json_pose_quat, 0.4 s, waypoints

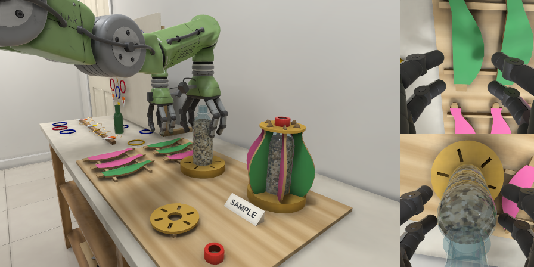R 564 -111 882, 0 0 -100, -8 100 0, 71, tips 18 -44 147, 18 44 147, -18 44 147, -18 -44 147. L 611 131 831, 0 0 -100, -18 -98 0, 49, tips 18 33 146, 18 -32 147, -18 -32 147, -18 33 147. Base. Camera 35 -583 1066, 71 65 -27, 67 -74 1
{"right": {"position": [0.564, -0.111, 0.882], "rotation": [0.001, -0.041, 0.999, -0.002], "gripper": 0.071, "thumb": [0.018, -0.044, 0.147], "index": [0.018, 0.044, 0.147], "middle": [-0.018, 0.044, 0.147], "ring": [-0.018, -0.044, 0.147]}, "left": {"position": [0.611, 0.131, 0.831], "rotation": [0.002, 0.996, -0.089, -0.001], "gripper": 0.049, "thumb": [0.018, 0.033, 0.146], "index": [0.018, -0.032, 0.147], "middle": [-0.018, -0.032, 0.147], "ring": [-0.018, 0.033, 0.147]}, "base": [0.000, 0.000, 0.000]}

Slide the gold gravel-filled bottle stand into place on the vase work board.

{"right": {"gripper": 0.060, "thumb": [0.018, -0.039, 0.147], "index": [0.018, 0.039, 0.147], "middle": [-0.018, 0.039, 0.147], "ring": [-0.018, -0.039, 0.147]}, "left": {"position": [0.611, 0.132, 0.831], "gripper": 0.050, "thumb": [0.018, 0.033, 0.147]}}
